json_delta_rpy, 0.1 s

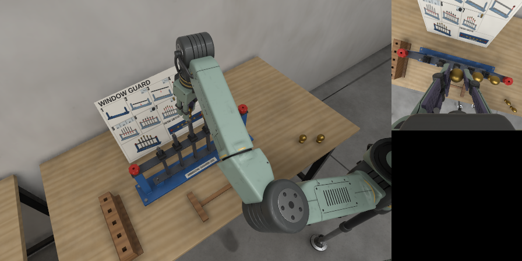R 762 128 340, 26 -2 -97, -9 -100 0, 27. Base. Camera 398 462 874, 43 -42 -80, -78 -62 -9

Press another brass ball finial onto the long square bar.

{"arm": {"position": {"x": -2.1, "y": 0.3, "z": -4.4}, "grip": 0.00}}
